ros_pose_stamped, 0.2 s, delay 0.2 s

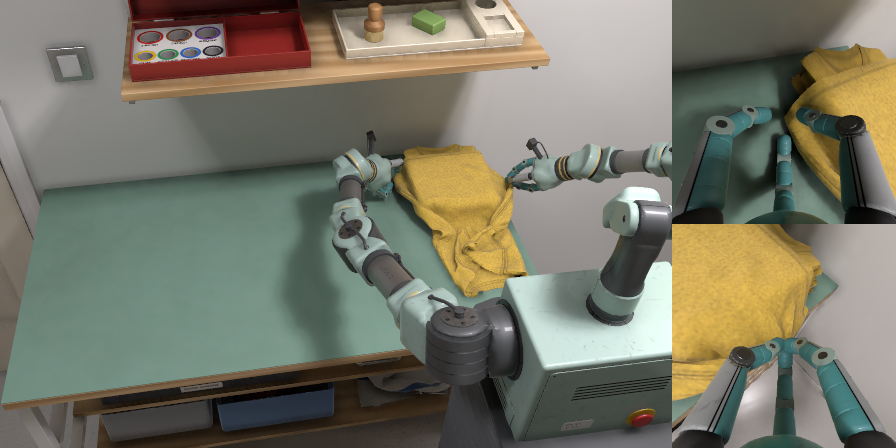R 722 -154 828, 58 51 -64, 46 -85 -26, 0, tips 0 -7 148, 6 4 148, -7 6 148. L 796 157 815, 58 -53 -62, -2 -77 64, 34, tips 0 25 147, 22 -13 146, -22 -13 147. Base. Camera -551 503 1993, 70 -11 -70, -14 -99 1
right_pose: {position: {x: 0.7224, y: -0.1539, z: 0.8283}, orientation: {x: -0.889, y: -0.170, z: -0.366, w: 0.218}}
right_gripper: {position: 0.0000}
right_thumb: {thumb_x: 0.0000, thumb_y: -0.0066, thumb_z: 0.1480}
right_index: {index_x: 0.0055, index_y: 0.0042, index_z: 0.1481}
right_middle: {middle_x: -0.0071, middle_y: 0.0060, middle_z: 0.1482}
left_pose: {position: {x: 0.7962, y: 0.1569, z: 0.8150}, orientation: {x: 0.896, y: 0.095, z: 0.290, w: 0.324}}
left_gripper: {position: 0.0341}
left_thumb: {thumb_x: 0.0000, thumb_y: 0.0247, thumb_z: 0.1466}
left_index: {index_x: 0.0215, index_y: -0.0126, index_z: 0.1463}
left_middle: {middle_x: -0.0221, middle_y: -0.0125, middle_z: 0.1466}
base: {forward: 0.0000, left: 0.0000, turn_left: 0.000}

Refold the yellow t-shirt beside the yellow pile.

right_pose: {position: {x: 0.7242, y: -0.1667, z: 0.8302}, orientation: {x: -0.892, y: -0.126, z: -0.367, w: 0.230}}
right_gripper: {position: 0.0404}
right_thumb: {thumb_x: 0.0000, thumb_y: 0.0226, thumb_z: 0.1274}
right_index: {index_x: -0.0272, index_y: -0.0156, index_z: 0.1176}
right_middle: {middle_x: 0.0266, middle_y: -0.0152, middle_z: 0.1183}
left_pose: {position: {x: 0.7963, y: 0.1568, z: 0.8148}, orientation: {x: 0.895, y: 0.095, z: 0.290, w: 0.324}}
left_gripper: {position: 0.0343}
left_thumb: {thumb_x: 0.0000, thumb_y: 0.0249, thumb_z: 0.1461}
left_index: {index_x: 0.0218, index_y: -0.0129, index_z: 0.1464}
left_middle: {middle_x: -0.0225, middle_y: -0.0122, middle_z: 0.1467}
